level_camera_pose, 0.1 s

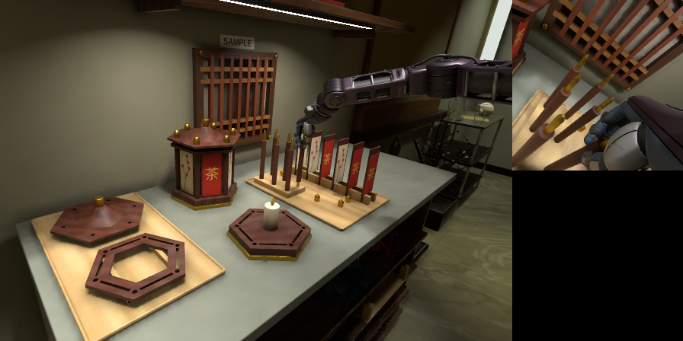R 167 275 926, 0 100 1, -47 0 88, 7, tips 13 29 104, 20 47 105, 5 52 105, -8 33 51, -17 33 46. Base. Camera 446, 2 37 93, 100 -6 0
R542569481500600501453500588007t500500500i500500500m500500500r500500500l500500500 B500500500

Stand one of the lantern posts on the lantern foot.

R542563478500600501453500588000t501512496i499495498m500493497r500500498l500500498
